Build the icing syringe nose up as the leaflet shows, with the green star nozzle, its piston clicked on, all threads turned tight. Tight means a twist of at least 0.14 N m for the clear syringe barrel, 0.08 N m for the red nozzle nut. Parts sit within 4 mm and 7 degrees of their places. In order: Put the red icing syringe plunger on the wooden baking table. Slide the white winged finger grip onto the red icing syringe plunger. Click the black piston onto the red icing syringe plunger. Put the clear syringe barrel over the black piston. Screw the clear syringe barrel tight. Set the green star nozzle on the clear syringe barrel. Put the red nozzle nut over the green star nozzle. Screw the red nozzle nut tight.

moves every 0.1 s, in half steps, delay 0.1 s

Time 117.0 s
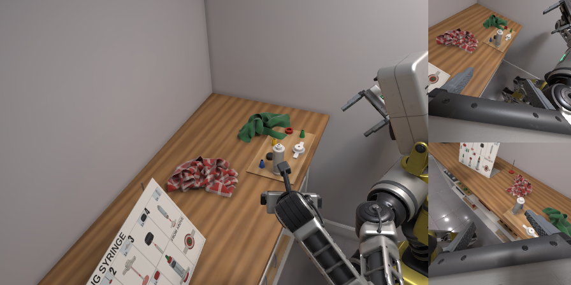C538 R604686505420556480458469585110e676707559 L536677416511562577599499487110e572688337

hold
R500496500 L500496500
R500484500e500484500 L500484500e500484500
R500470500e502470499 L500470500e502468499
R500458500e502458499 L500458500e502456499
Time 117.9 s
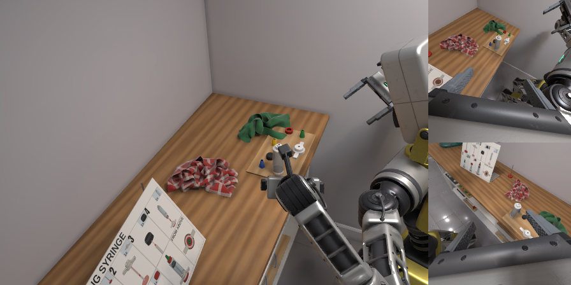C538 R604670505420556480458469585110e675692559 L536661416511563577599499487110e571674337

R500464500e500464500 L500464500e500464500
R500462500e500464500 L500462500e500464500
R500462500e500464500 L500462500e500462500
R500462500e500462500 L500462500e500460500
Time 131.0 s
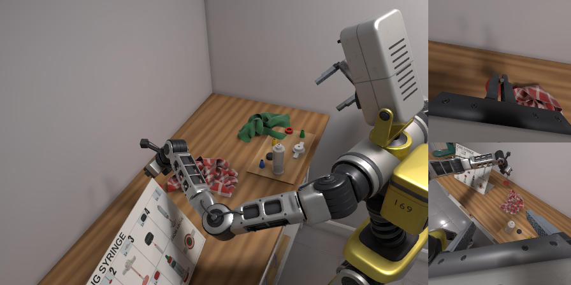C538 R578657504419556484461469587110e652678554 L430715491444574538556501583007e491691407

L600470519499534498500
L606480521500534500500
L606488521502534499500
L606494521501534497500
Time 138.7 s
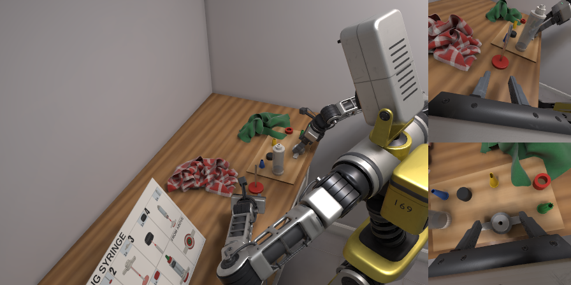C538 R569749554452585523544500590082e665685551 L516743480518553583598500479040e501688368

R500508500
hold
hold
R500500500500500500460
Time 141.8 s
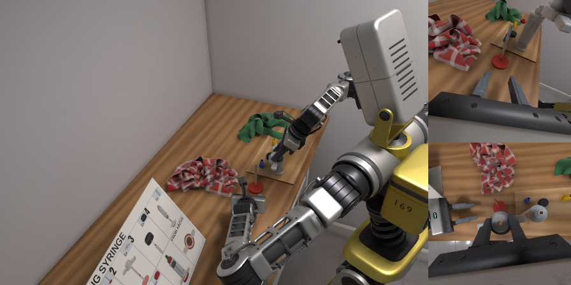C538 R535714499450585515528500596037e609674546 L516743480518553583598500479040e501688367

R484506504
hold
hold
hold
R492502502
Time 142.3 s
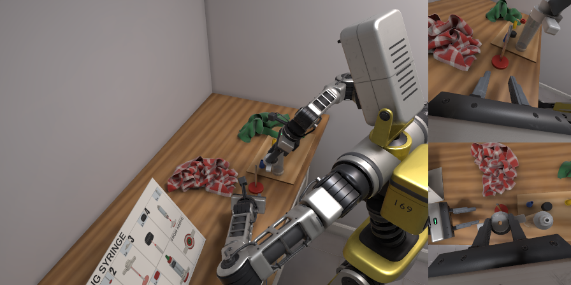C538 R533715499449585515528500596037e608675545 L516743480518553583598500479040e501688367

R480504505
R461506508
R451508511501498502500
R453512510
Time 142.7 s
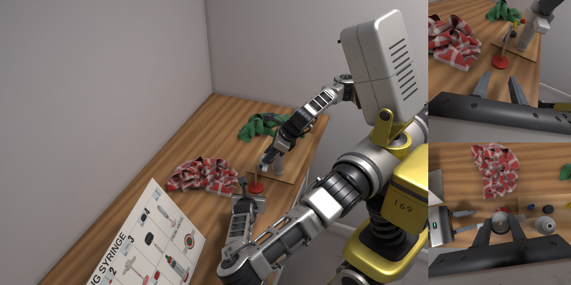C538 R527716501449585515528500596037e605676543 L516743480518553583598500479040e501688367

R462516510
R478520506
R492524502
R500534500
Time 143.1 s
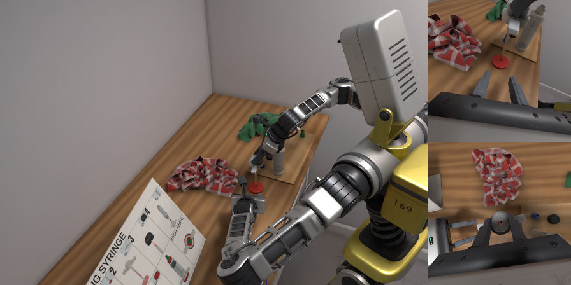C538 R520720502449585515527500596037e602678541 L516743480518553583598500479040e501688367

R500544500
R500558500
R500568500e504530495
R502574499e503532494
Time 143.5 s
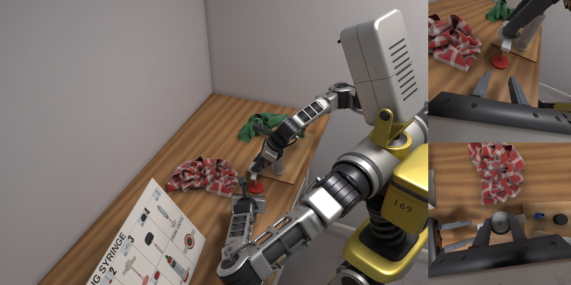C538 R520734502449585515527500596037e603684541 L516743480518553583598500479040e501687368

R502572499
R500564500
R500548500
R502532499
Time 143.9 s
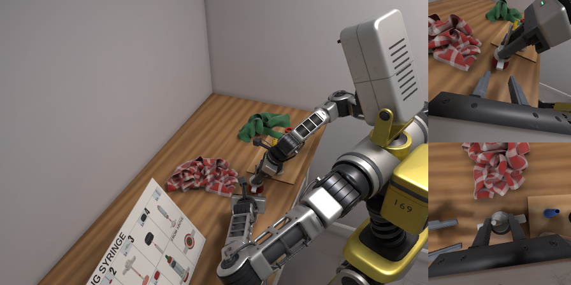C538 R520746502449585515527500596037e604691539 L516743480518553583598500479040e501688368

R500516500
hold
R501502502
hold
hold
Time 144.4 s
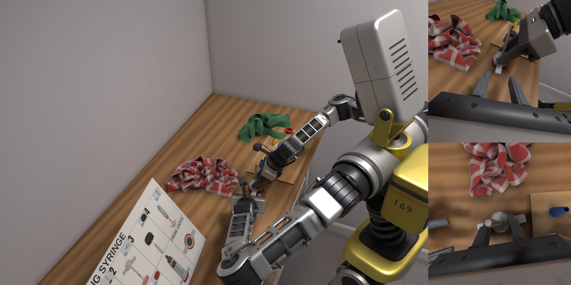C538 R520749502448584515527500596037e604693539 L516743480518553583598500479040e501688367

R500502500500502500521
hold
R500502500500500500500
hold
hold
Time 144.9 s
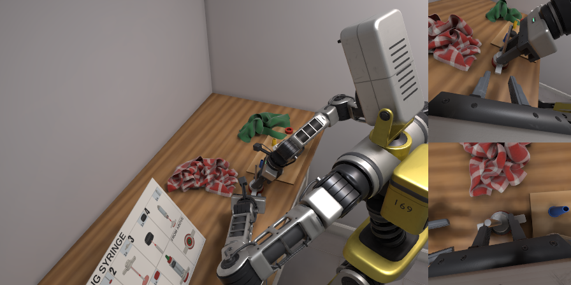C538 R520750502449584515528500596048e604693538 L516743480518553583598500479040e501688368

hold
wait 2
R502494499
R508486498
R509470500500500500513
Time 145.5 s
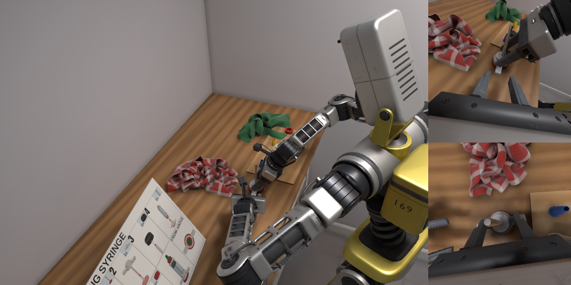C538 R520749502448584515528500596058e604692539 L516743480518553583598500479040e501688368

R504454503
R487442514
R464436530
R449438547
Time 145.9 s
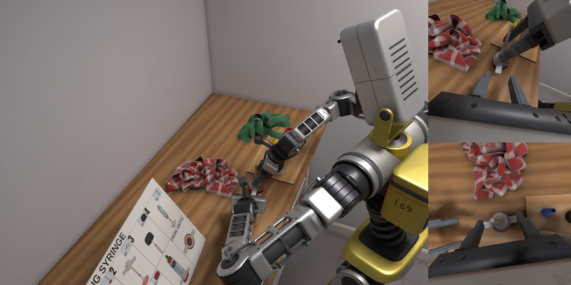C538 R519738504448584515528500596071e604686540 L516743480518553583598500479040e501688368

R446444563e487458501
R455460576500498500500
R467478588500496500500
R486496593499492503500
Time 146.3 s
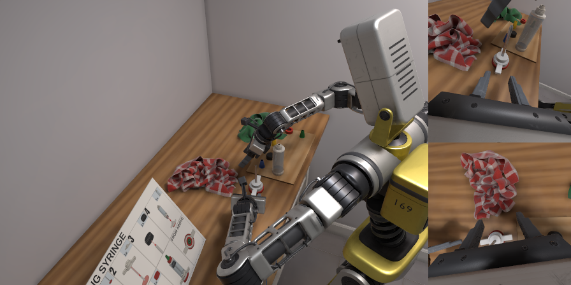C538 R508728519449585514527500596071e603679541 L516743480518553583598500479040e501687368

R506514593499486503500
R527530588501482502500
R544540578502480503500
R564544560500480504500
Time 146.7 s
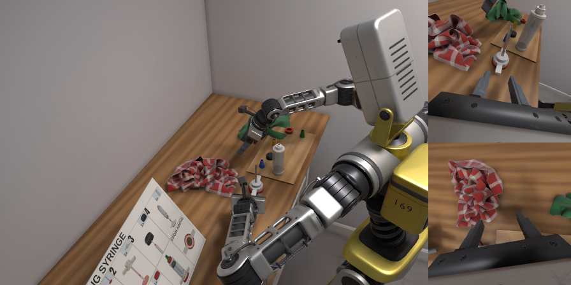C538 R511732539446584509516500599071e614683547 L516743480518553583598500479040e501687368

R578542541499480503500
R585536521501480502500
R589528503501480502500
R576518492500484500500
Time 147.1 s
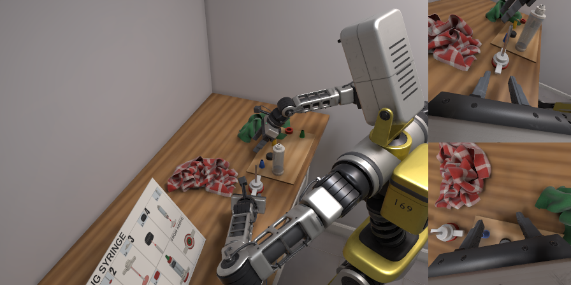C538 R528740546444583501500500600071e634686552 L516743480518553583598500479040e501687368

R553510488500490500500
R529504491498494501500
hold
hold
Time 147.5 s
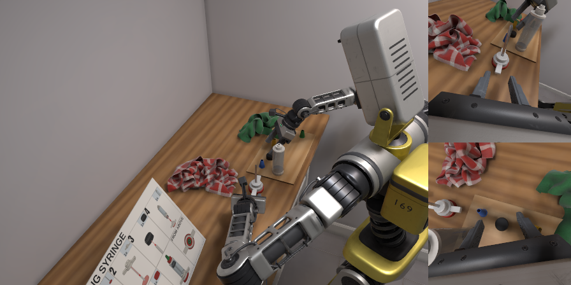C538 R539742545443582496493500600071e641687553 L516743480518553583598500479040e501687368

hold
hold
R500514500 L503506510500504500500
R500530500 L504514523500506500500
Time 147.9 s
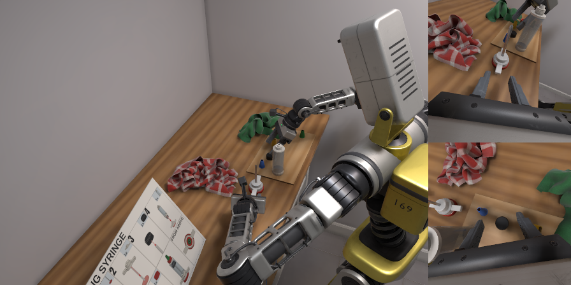C538 R538742545443582496493500600071e641687553 L516743480518553583598500479040e501688368

R498544501 L504524536500508500500
R498546501 L506534543500510500500
R500538500e494510497 L507534542
R500522500 L508528535500504500500
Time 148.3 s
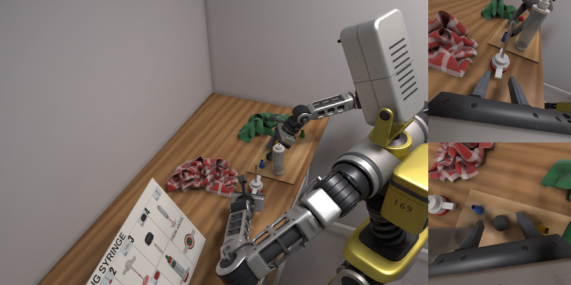C538 R538752544443582496493500600071e640691552 L518749489523553582596500473040e500698376

R500506500 L507522521e498520524
L504514511
L501504506
R500500500
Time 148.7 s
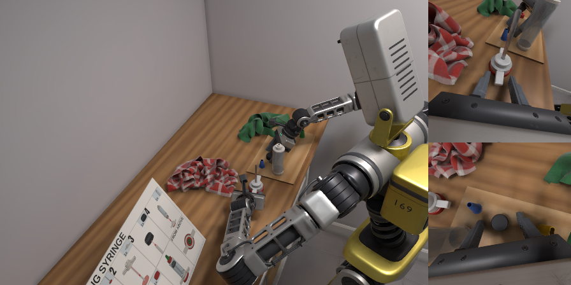C538 R538753545443582496493500600071e640691552 L519753493524553581596500471040e500701380

hold
R500500500502500499460 L500500500500500500460
R500500500502500499460
R500500500500500500468
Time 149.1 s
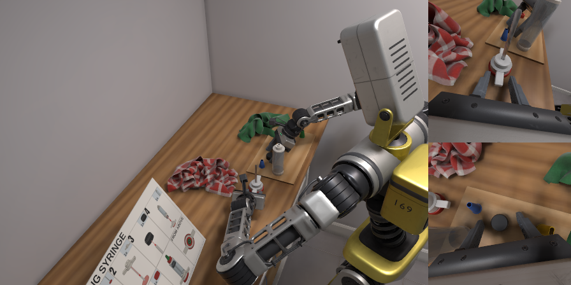C538 R538753545443582497493499600041e639691552 L519753493524553581596500471019e500701380

hold
hold
hold
R497488499
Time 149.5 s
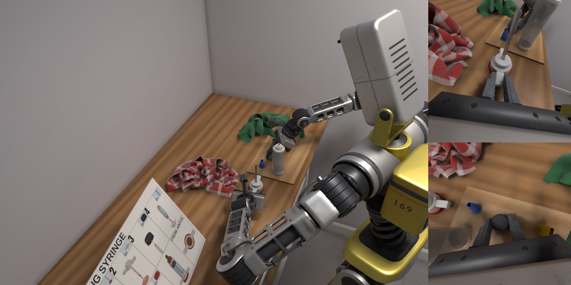C538 R538753545443582496493500600035e640691552 L519753493524553581596500471017e500701380

R495474498
R487448498
R480428497
R470414492500502500500
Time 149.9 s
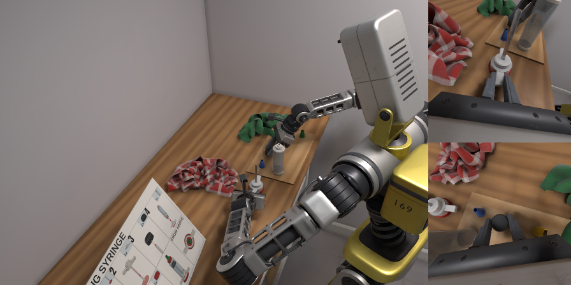C538 R536743544443582497494500600035e638687553 L519753493524553581596500471017e500701380

R464408486500504500500
R463410475500508500500
R462418462500510500500e456456499
R462430445500512500500e449460494
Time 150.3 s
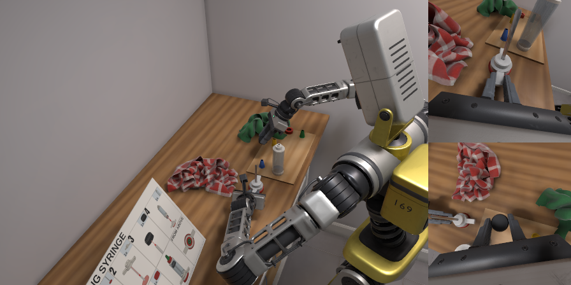C538 R528724539443582500499500600035e630678553 L519753493524553581596500471017e500701380

R466442432500512500500
R473460419500512500500
R481478410500512500500
R495498406500512500500
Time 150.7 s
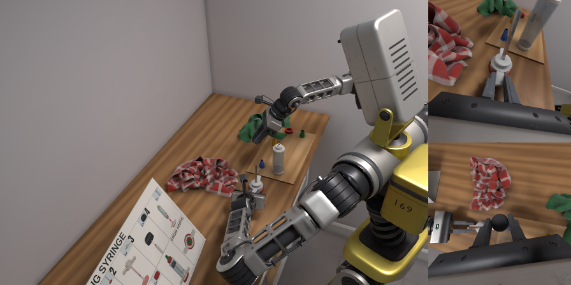C538 R522714521444582505508500600035e618674550 L519753493524553581596500471017e500701380

R510510407500512500500
R527516418500512500500
R540516432500510500500
R538514453500506500500
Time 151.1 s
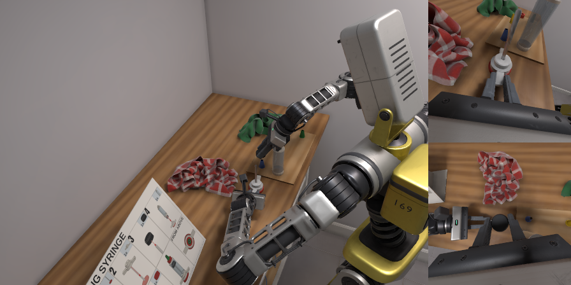C538 R528717502444582510517499598035e611675547 L519753493524553581596500471017e500701380

R529508474500504500500
R515504489
hold
R500500500499500498500
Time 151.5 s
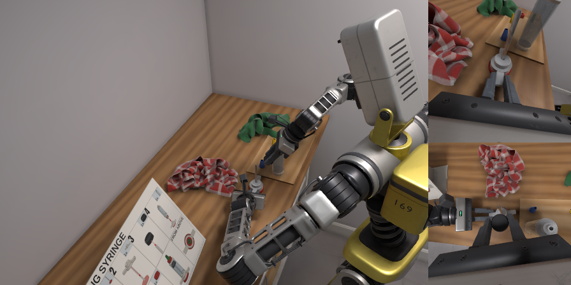C538 R531718500444582511519499598035e611676547 L519753493524553581596500471017e500701380

R500500500
hold
R498500501
R490502503
R480504505
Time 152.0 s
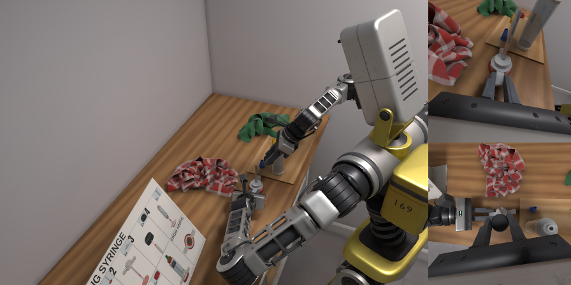C538 R531718500444582511519500598035e610676547 L519753493524553581596500471017e500701380

R464508506
R452512509e477498488
R458516507
R472518504501500502500
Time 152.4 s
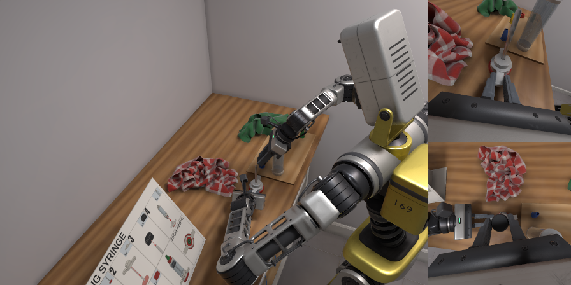C538 R522720502445583511519500598035e606676544 L519753493524553581596500471017e500701380

R488522502
R497524502
R500524500
R500522500
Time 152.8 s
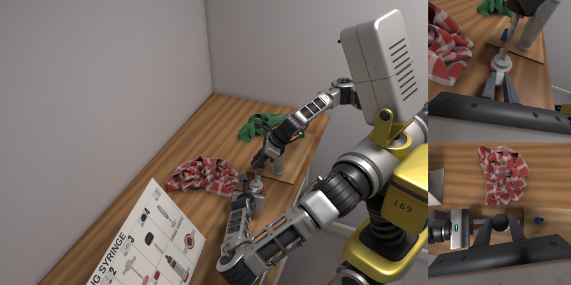C538 R520725502444582511519500598035e605679543 L519753493524553581596500471017e500701380

R500520500
R502524499
R503528501
R503528501
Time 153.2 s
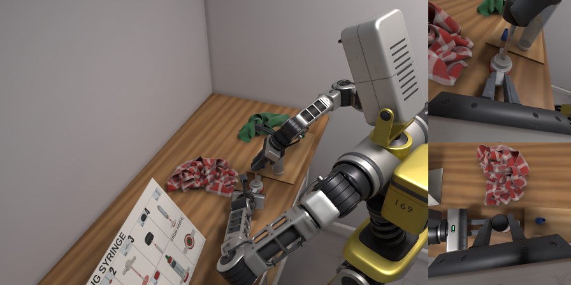C538 R520727502442581511519499598035e606681543 L519753493524553581596500472017e500701380

R502524499
R502518499
R502508499
R502500499 L498500501500500500500
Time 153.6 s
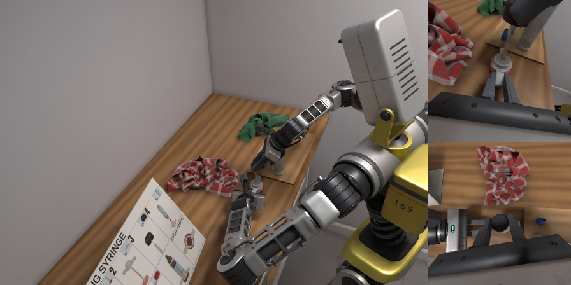C538 R520727502443581511519500598035e606680543 L519753493524553581596500472017e500701380

R502494499
R502490499
R500490500
L499504498
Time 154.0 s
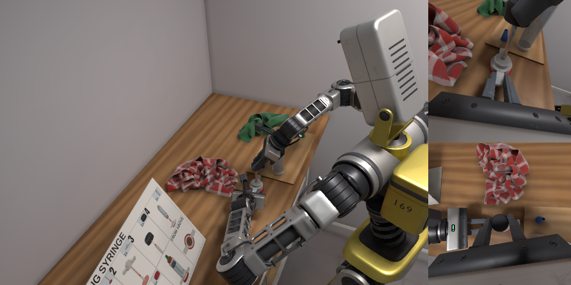C538 R520726502444582511519499598035e605680543 L519752493524552582596500472017e500701380

hold
R500494500
hold
R500500500
R500504500498500501525
R500504500
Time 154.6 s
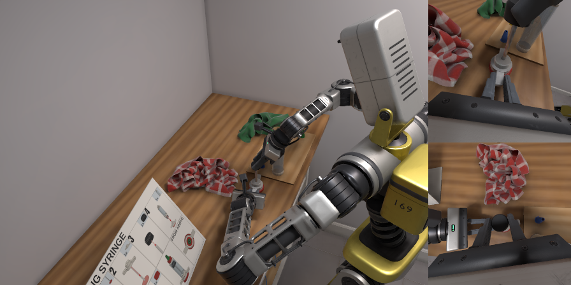C538 R520726502444582511519499598036e605680543 L519752493524552582596500472017e500701380

hold
hold
R502500499
R502492499
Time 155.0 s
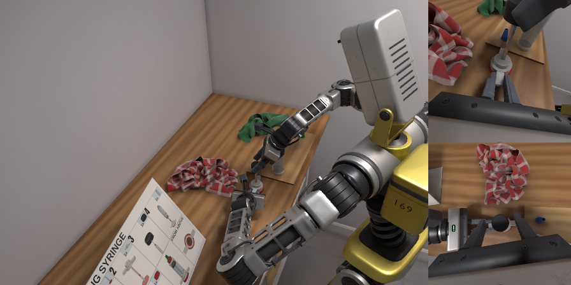C538 R520726502444582511519500598060e605680543 L519753493524553581596500472017e500701380

R504482500
R510468501502496495500
R514458504501490490532
R517460509503484485500
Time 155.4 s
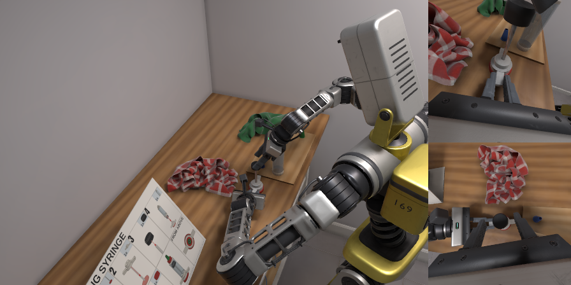C538 R522720502447584509515499599068e606676544 L519753493524553581596500472017e500701380

R522470515503480480500
R526478522502476476500
R532488528502476476500
R533492530502476476500
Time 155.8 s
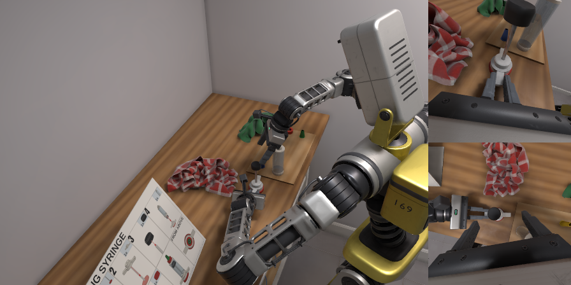C538 R528715507460592503498495600092e609670546 L519753493524553581596500472017e500701380

R536498530502474476500
R536500530502474476500
R537502532504474475500
R535504533504474475500
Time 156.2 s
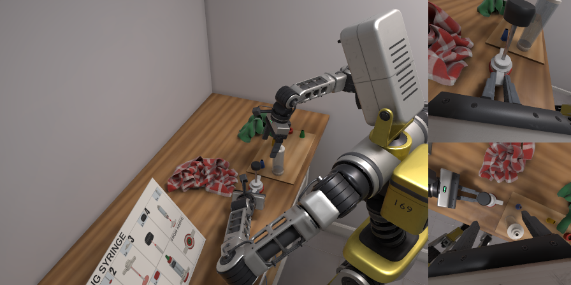C538 R535714514478597500477495597092e611667547 L519753493524553581596500472017e500701380

R535506533502476476500
R534506531502478476500
R530506529503478477500
R522504519503484485500
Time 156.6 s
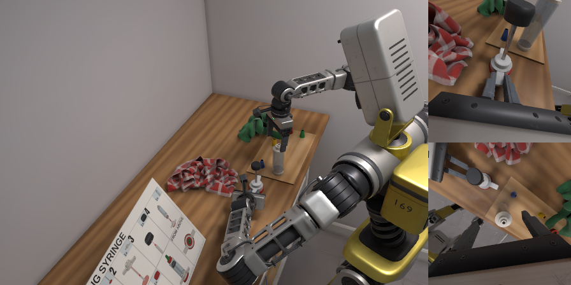C538 R543716521496600499460499591092e612666548 L519753493524553581596500472017e500701380

R514504513501490490500
R507502508
hold
hold
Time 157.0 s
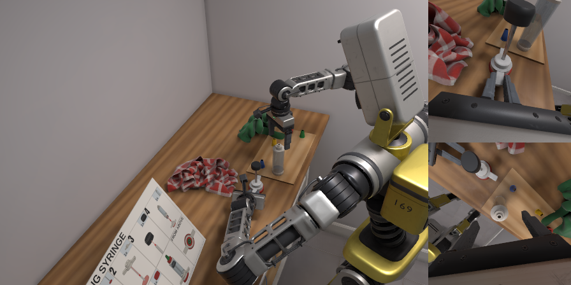C538 R545716522500600500456500590092e612666548 L519753493524553581596500472017e500701380

hold
R499512498
R499526498
R502544499
R500554500
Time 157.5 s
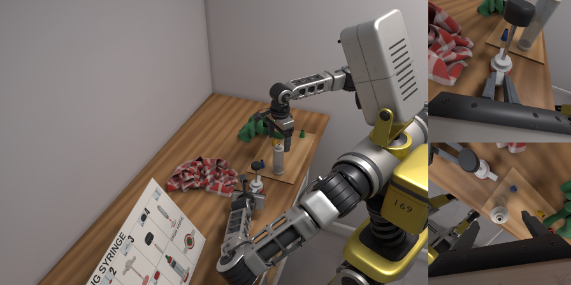C538 R545722522500600500456500590092e612669548 L519753493524553581596500472017e500701380

R500556500e500518500
R499546498e496516497
R499530498
R500516500
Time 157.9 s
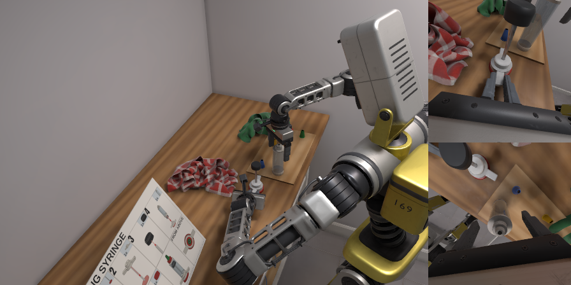C538 R545732522500600500456500590092e612673548 L519753493524553581596500472017e500701380

hold
hold
R500500500502500499460
R500500500502500499460
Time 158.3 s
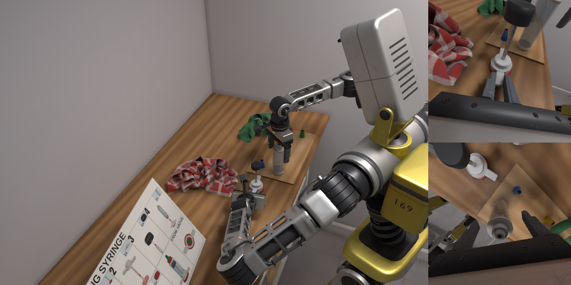C538 R545732522500600500456500590091e612673548 L519753493524553581596500472017e500701380

R500500500500500500460
R500500500500500500478
hold
hold
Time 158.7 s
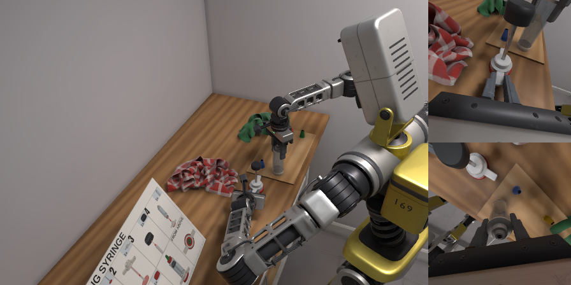C538 R545732522500600500456500590045e612673548 L519753493524553581596500472017e500701380

hold
R500500500500500500493
R500500500500500500504
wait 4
R500488500500498500500
R497472499500494500500
R496446497500486500500
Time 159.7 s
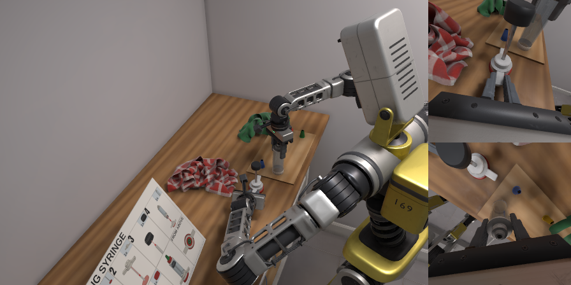C538 R545730522500600500454500589045e612672548 L519753493524553581596500472017e500701380

R493424495500478500500
R486410487498470501500
R478406481498466501500
R468408472500464500500
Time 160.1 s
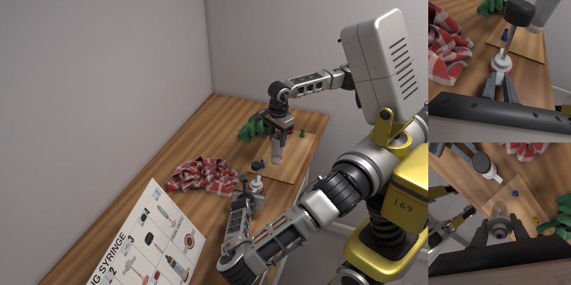C538 R542711519500600500436500577045e609663546 L519753493524553581596500472017e500701380

R460416465502464499500
R449432455500464500500
R440450447500466500500
R438478448500466500500
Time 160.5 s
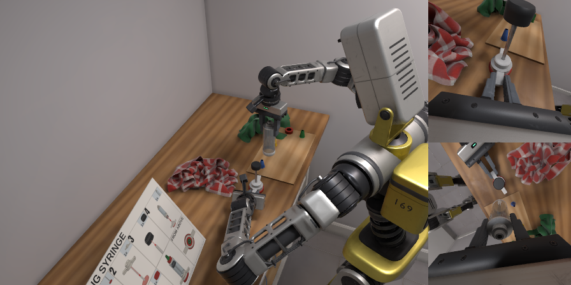C538 R531696510500600500418500557045e596655536 L519753493524553581596500472017e500701380

R443502452500468500500
R461514467500478500500
R478518481501486502500
R491512492
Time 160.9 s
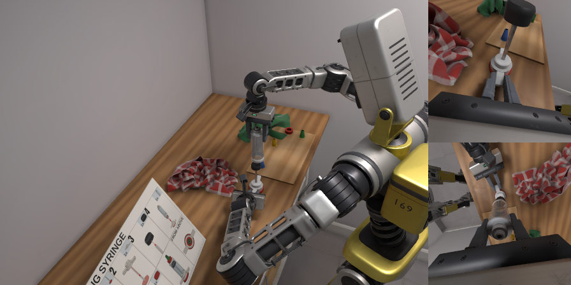C538 R522698502501600500409500541045e588655527 L519753493524553581596500472017e500701380

R497506499498498501500
hold
hold
R500502500
